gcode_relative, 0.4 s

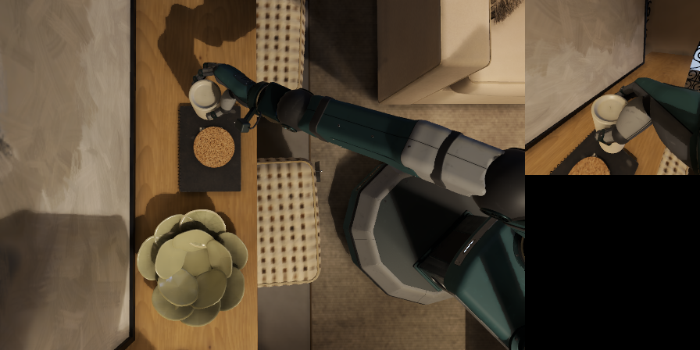R 787 282 870, 28 63 -72, 91 -41 0, 58, tips 15 10 124, 21 82 125, 4 84 125. Camera 584 340 1762, 0 -3 -100, -71 -70 2

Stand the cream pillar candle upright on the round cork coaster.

G91 G1 X-57.5 Y48.2 Z-6.1 A0.0 B-0.3 C4.8 S43.3
